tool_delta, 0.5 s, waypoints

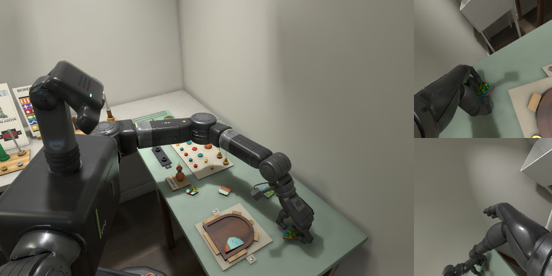R 114 419 121, 51 -9 85, 86 0 -52, 96, tips 15 -12 123, 21 106 124, 4 106 125, -13 107 122, -28 104 102. L 245 667 452, 0 100 0, -65 0 76, 21, tips 17 -21 107, 17 -71 107, 6 -43 68, -10 -40 60, -21 -39 54. Base. Camera 678, -1 56 83, 100 2 0

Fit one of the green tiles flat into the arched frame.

R500500500500500500500 L500501484500500500485t500497499i501505499m500500496r500499498l500499498
